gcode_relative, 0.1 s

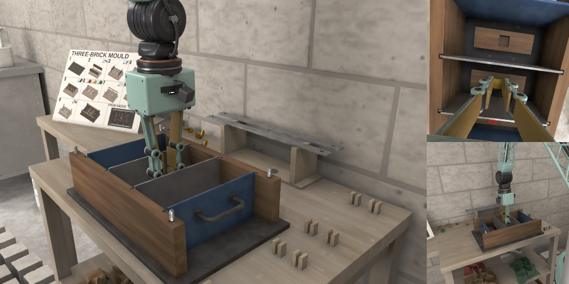R 638 -14 78, -1 0 -100, -99 10 1, 24. Base. Camera 164 -610 448, 68 65 -35, 69 -73 -2

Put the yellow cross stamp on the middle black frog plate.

G91 G1 X-0.2 Y0.0 Z-2.1 A0.0 B0.0 C0.0 S15.0
